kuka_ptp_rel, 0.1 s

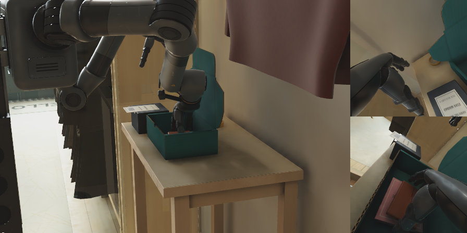R joints 79 67 -109 124 79 -17 -1, 438 -70 33, -8 5 -100, 28 96 2, 96, tips 17 -19 119, 29 109 121, 6 112 122, -18 110 119. L joints 15 6 -12 138 -1 -115 17, 468 191 223, 0 0 -100, -100 0 0, 96, tips 17 13 122, 29 -106 123, 6 -107 125, -18 -107 121. Torso joints 656. Base. Camera -123 -1494 511, 35 90 -26, 93 -37 -3

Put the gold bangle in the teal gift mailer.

R: PTP_REL {A1 0.32, A2 0.27, A3 0.08, A4 0.28, A5 0.49, A6 -0.19, A7 -0.23}
R: SET_middle({middle_x 0.0, middle_y -1.9, middle_z 0.5})
L: PTP_REL {A1 0.00, A2 -0.01, A3 -0.06, A4 -0.31, A5 0.29, A6 0.38, A7 -0.22}
L: SET_thumb({thumb_x 0.0, thumb_y -2.0, thumb_z 1.0})
L: SET_index({index_x 0.0, index_y 2.0, index_z 1.0})
L: SET_middle({middle_x 0.0, middle_y 3.0, middle_z 0.0})
L: SET_ring({ring_x 0.0, ring_y 3.0, ring_z 0.0})
